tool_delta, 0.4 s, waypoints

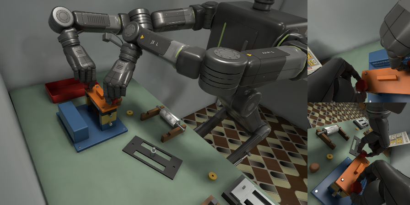R -191 402 607, 0 100 0, 74 0 -67, 14, tips 16 27 124, 16 67 125, 6 45 62, -10 43 56, -22 42 51. L -83 402 532, -1 100 -1, 40 1 92, 15, tips 13 -25 124, 15 -66 125, 7 -45 62, -10 -43 56, -22 -42 51. Base. Camera 544, 9 60 80, 99 -14 0

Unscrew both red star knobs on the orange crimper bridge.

R500499500500500545504t500497500i500503500m500499501r500499500l501499501 L502501500500500546504t500503500i500497500m500500500r501501500l500500500 B500500500
